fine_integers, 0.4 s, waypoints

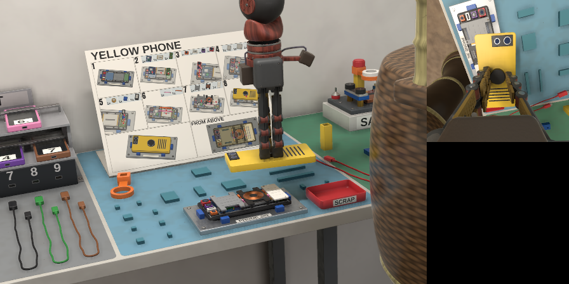R 464 114 920, 0 0 -100, 92 -38 0, 30. Base. Camera -623 825 1386, 83 -45 -33, -50 -87 -7
46405,11405,91998,26091,17465,-43,3042,0,0,0

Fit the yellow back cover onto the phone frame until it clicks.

45237,18415,90498,24597,19620,-49,2569,79,-60,0
